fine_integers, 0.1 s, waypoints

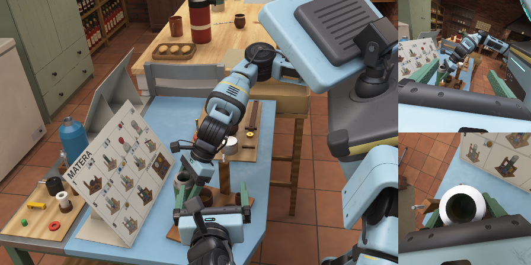R 558 56 142, 39 32 -86, 64 -77 0, 78. L 406 281 384, 21 -98 -7, -98 -21 5, 110. Base. Camera 254 812 909, 25 -78 -57, -96 -25 -8
55798,5561,14223,-26971,-9827,-7354,7821,40646,28055,38396,14373,-11087,12898,11000,0,0,0

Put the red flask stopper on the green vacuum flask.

55789,5583,16955,-26967,-9842,-7434,7821,40678,28080,38424,14376,-11078,12890,11000,13,20,-5
